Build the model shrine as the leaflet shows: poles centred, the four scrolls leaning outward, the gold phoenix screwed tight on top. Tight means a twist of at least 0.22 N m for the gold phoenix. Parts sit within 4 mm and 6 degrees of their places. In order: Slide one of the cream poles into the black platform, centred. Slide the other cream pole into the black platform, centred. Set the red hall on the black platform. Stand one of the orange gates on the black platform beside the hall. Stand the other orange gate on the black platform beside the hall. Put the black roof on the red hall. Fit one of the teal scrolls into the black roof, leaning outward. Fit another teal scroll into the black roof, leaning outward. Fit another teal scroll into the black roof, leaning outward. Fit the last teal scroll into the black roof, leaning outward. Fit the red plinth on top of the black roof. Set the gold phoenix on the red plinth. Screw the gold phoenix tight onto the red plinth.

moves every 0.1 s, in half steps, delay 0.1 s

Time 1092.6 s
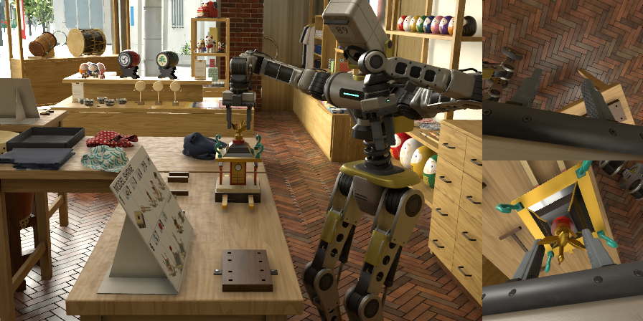C514 R498596755500600500596500471057e511543826 L594579615520597485439500420060e652544630

R500500500500542500500
hold
R500500500500502500500
hold
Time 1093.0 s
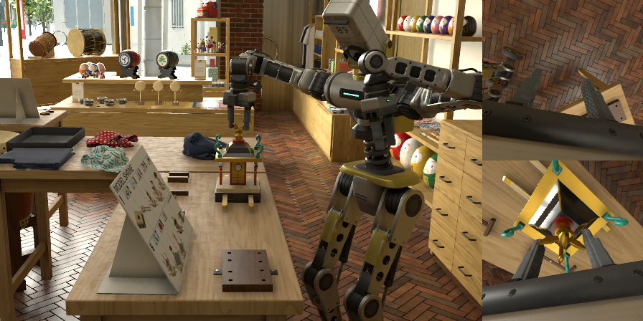C514 R498596755500600500580500440057e511543826 L594579615520597485439500420060e652544630

R498500499500502500500
R498500499500508500500e501492498
R500500500500514500500
R500500500499520502500
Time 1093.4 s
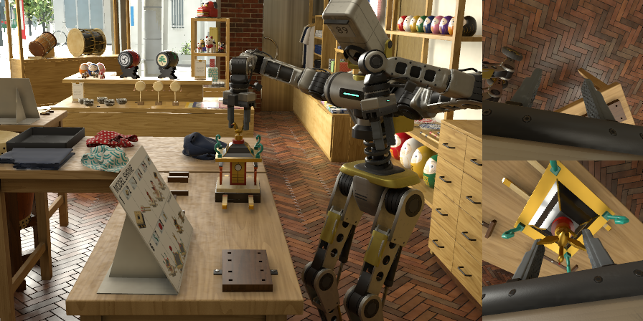C514 R498596755500600500577500437057e512543826 L594579615520597485439500420060e652544630

R500500500500524500500
R500500500500526500500
R500500500500528500500
R500500500500528500500
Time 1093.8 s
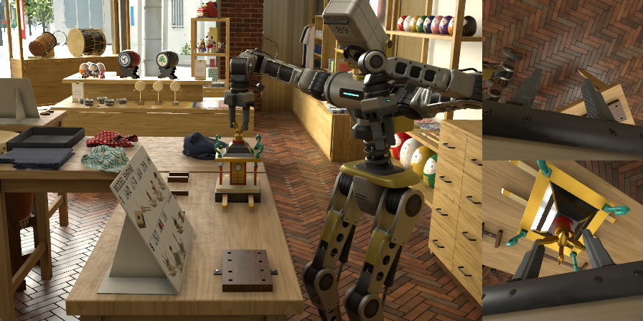C514 R498596755500600500563500422057e512542826 L594579615520597485439500420060e652544630

R500500500500528500500
R500500500500528500500
R500500500500526500500
R500500500500524500500
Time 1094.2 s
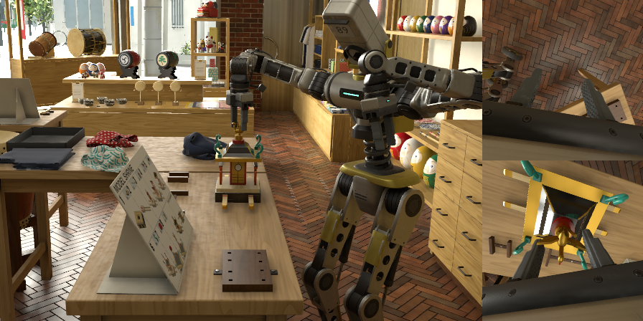C514 R499596755500600500547500412057e512542826 L594579615520597485439500420060e652544630

R500500500500520500500
R500500500500512500500
hold
hold
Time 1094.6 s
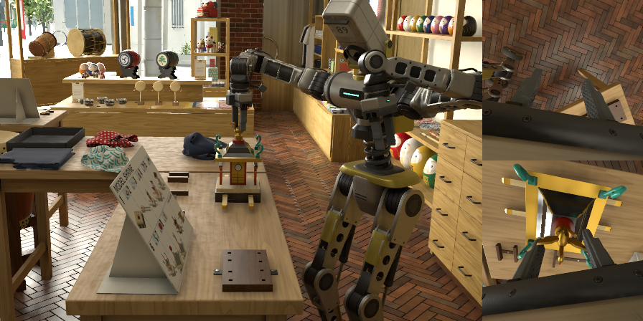C514 R499596755500600500540500409057e512542826 L594579615520597485439500420060e652544630

R498500499500496500500
R498500499500488500527
R500500500500484500500
R500500500500484500500
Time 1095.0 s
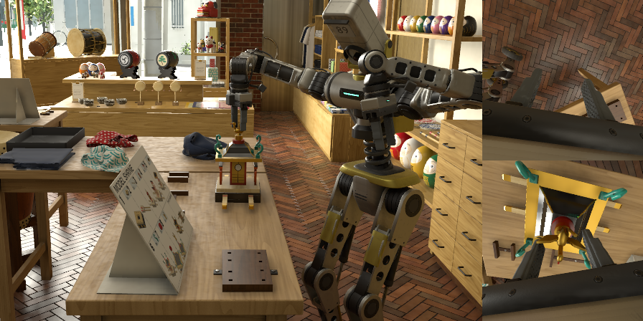C514 R498596755500600500547500412084e512543826 L594579615520597485439500420060e652544630

R500500500500490500500
hold
hold
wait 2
R500488500e503490500
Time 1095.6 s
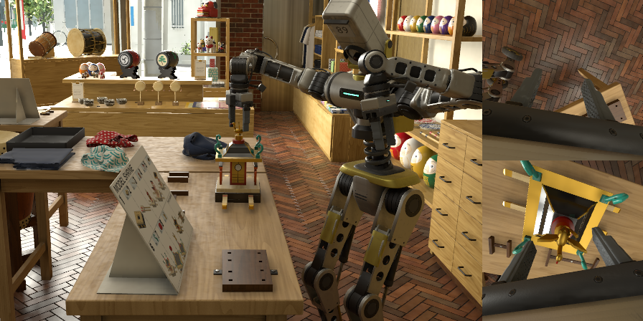C514 R498596755500600500551500414084e512543826 L594579615520597485439500420060e652544630

R502474501e506484502
R502452504500504500500
R501434511500512500500
R502428531500532500500
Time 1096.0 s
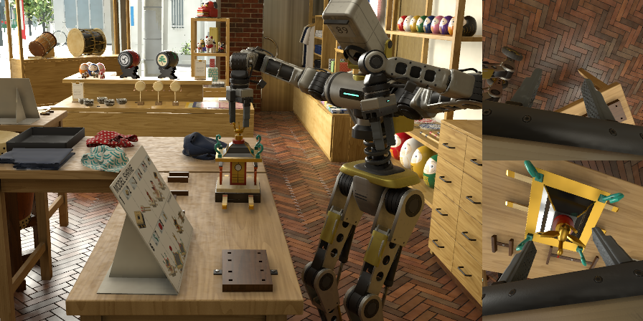C514 R499589756500600500549500413084e513539827 L594579615520597485439500420060e652544630

R504432551500550500500
R505438559500556500500
R504446556500552500500
R503458539500538500500
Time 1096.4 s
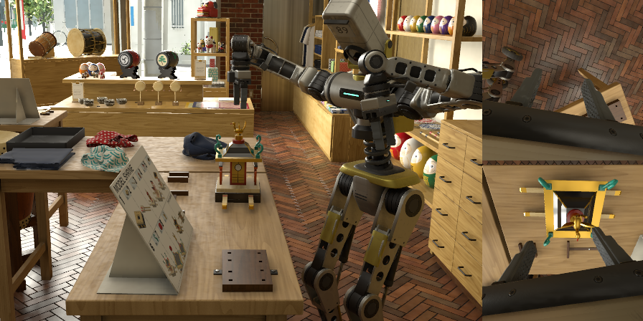C514 R499575766500600499516499401084e518539835 L594579615520597485439500420060e652544630

R502470520503522500500
R499484507503510500500
hold
R500500500
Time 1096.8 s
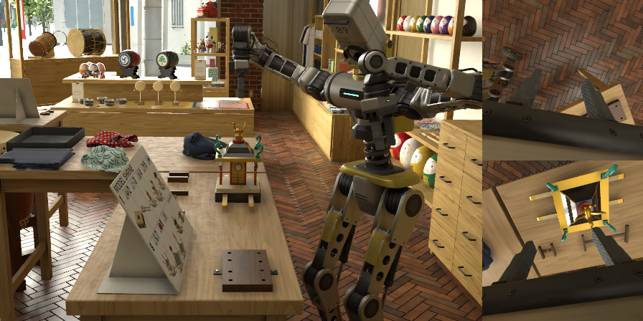C514 R500569770500600500501500400084e519538836 L594579615520597485439500420060e652544630

hold
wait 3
R500502500
hold
hold
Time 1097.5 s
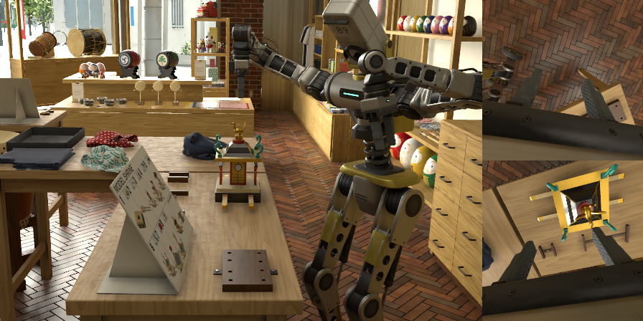C514 R500569770500600500501500400084e519538836 L594579615520597485439500420060e652544630

hold
hold
hold
hold
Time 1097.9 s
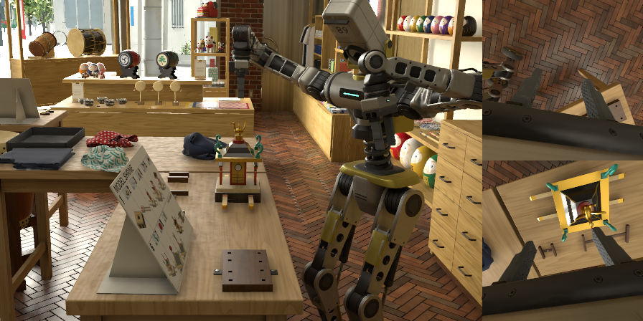C514 R500569770500600500501500400084e519538836 L594579615520597485439500420060e652544630

hold
hold
hold
hold
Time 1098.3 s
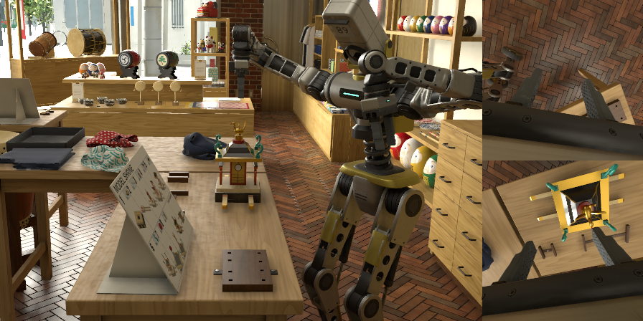C514 R500569770500600500501500400084e519538836 L594579615520597485439500420060e652544630

done
